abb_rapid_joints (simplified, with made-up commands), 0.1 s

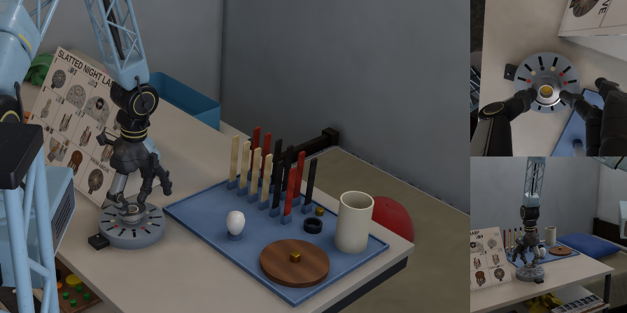R joints 6 56 -10 112 39 16 -20, 621 -129 80, 0 3 -100, 87 -50 -1, 41, tips 0 -34 176, 30 95 176, 0 31 177, -30 95 176. Torso joints 730. Base. Camera -799 -397 1053, 86 2 -51, 5 -100 5
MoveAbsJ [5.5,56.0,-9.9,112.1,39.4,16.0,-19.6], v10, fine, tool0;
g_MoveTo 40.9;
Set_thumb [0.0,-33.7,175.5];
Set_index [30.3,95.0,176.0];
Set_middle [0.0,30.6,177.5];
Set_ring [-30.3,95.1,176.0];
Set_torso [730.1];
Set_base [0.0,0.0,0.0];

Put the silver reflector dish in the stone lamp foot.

MoveAbsJ [5.8,56.5,-9.5,111.9,39.5,15.6,-19.7], v30, fine, tool0;
g_MoveTo 25.7;
Set_thumb [0.0,-25.7,173.9];
Set_index [30.3,94.8,176.1];
Set_middle [0.0,19.3,174.9];
Set_ring [-30.3,94.8,176.1];
